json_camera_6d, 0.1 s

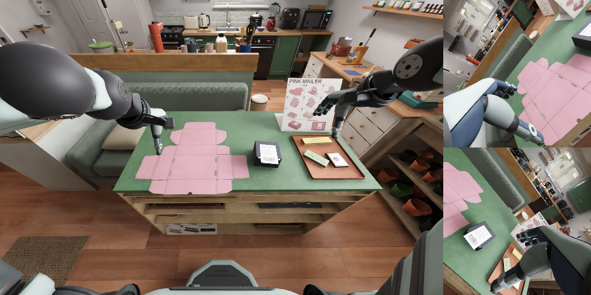R 283 -67 403, 0 68 73, 0 -73 68, 81, tips 13 -10 103, 18 89 104, 3 90 105, -11 90 102. L -160 -27 411, 0 68 73, 0 73 -68, 81, tips 13 10 103, 18 -89 104, 3 -89 105, -11 -90 102. Base. Head 0 47. Camera 1455, 0 -68 -73
{"right": {"position": [0.283, -0.067, 0.403], "rotation": [-1.000, -0.001, 0.002, 0.002, -0.730, 0.684], "gripper": 0.081, "thumb": [0.013, -0.010, 0.103], "index": [0.018, 0.089, 0.104], "middle": [0.003, 0.090, 0.105], "ring": [-0.011, 0.090, 0.102]}, "left": {"position": [-0.160, -0.027, 0.411], "rotation": [1.000, 0.001, -0.002, -0.002, 0.731, -0.683], "gripper": 0.081, "thumb": [0.013, 0.010, 0.103], "index": [0.018, -0.089, 0.104], "middle": [0.003, -0.089, 0.105], "ring": [-0.011, -0.090, 0.102]}, "base": [0.000, 0.000, 0.000], "head": [0.002, 0.818]}

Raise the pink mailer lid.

{"right": {"position": [0.286, -0.067, 0.403], "rotation": [-1.000, -0.002, 0.001, 0.002, -0.731, 0.682], "gripper": 0.081, "thumb": [0.013, -0.010, 0.103], "index": [0.018, 0.089, 0.104], "middle": [0.003, 0.090, 0.105], "ring": [-0.011, 0.090, 0.102]}, "left": {"position": [-0.157, -0.027, 0.411], "rotation": [1.000, 0.002, -0.001, -0.002, 0.732, -0.682], "gripper": 0.081, "thumb": [0.013, 0.010, 0.103], "index": [0.018, -0.089, 0.104], "middle": [0.003, -0.089, 0.105], "ring": [-0.011, -0.090, 0.102]}, "base": [0.000, 0.007, 0.001], "head": [0.002, 0.818]}
